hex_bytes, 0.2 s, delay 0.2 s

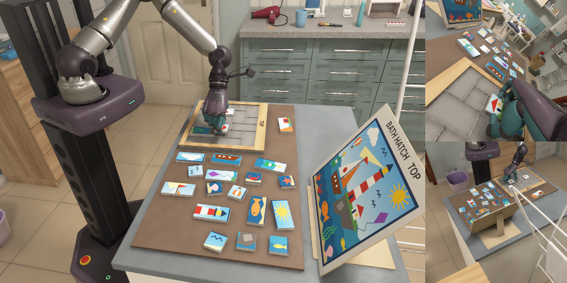R -1 546 823, 0 100 0, -19 0 -98, 23, tips 17 21 107, 17 72 108, 6 45 63, -10 43 56, -22 42 51. Camera 579, -3 58 81, 100 5 0

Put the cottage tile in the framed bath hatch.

7FF7FC81F800800800EC4800800800800800800800800800800800800800800800
